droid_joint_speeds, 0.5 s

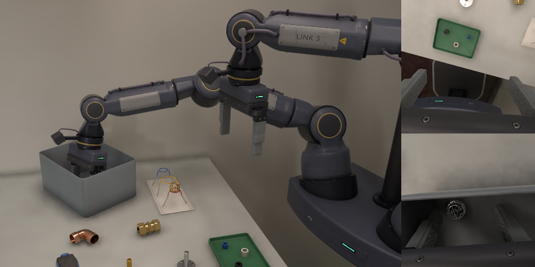R joints 21 64 21 30 -27 71 -30, 707 -366 41, 24 15 -96, 34 -94 -6, 70. L joints -39 37 3 66 -17 91 44, 443 -44 273, 0 0 -100, 0 -100 0, 110. Torso joints 441. Camera 905 636 610, -44 -82 -37, -88 47 3

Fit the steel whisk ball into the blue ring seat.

[0.00, 0.06, -0.01, -0.03, 0.00, -0.03, -0.01, 0.40, 0.00, 0.00, 0.00, 0.00, 0.00, 0.00, 0.00, 0.00, 0.000]
